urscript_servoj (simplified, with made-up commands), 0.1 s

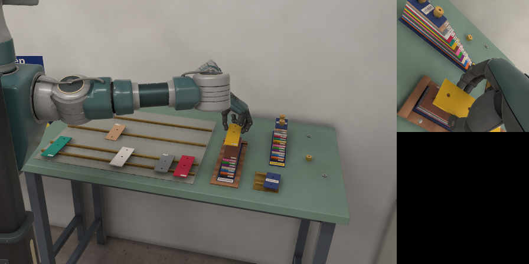R joints 112 81 -124 87 -122 91 -73, 430 -605 89, -5 0 -100, -17 -99 1, 42, tips 14 17 124, 23 74 125, 7 74 125, -10 41 63, -21 39 57. Torso joints 683. Base. Camera -862 -474 768, 88 0 -48, 2 -100 4
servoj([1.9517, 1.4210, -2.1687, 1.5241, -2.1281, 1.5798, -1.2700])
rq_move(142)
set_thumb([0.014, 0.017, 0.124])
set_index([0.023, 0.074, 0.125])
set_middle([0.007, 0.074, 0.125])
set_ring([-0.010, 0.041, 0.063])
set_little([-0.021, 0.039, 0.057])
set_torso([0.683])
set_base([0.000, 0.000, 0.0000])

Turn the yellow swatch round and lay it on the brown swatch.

servoj([1.9339, 1.4145, -2.1732, 1.5056, -2.1266, 1.5547, -1.2674])
rq_move(182)
set_thumb([0.014, 0.020, 0.124])
set_index([0.024, 0.073, 0.125])
set_middle([0.007, 0.073, 0.125])
set_little([-0.021, 0.039, 0.058])
set_base([0.000, 0.000, 0.0002])
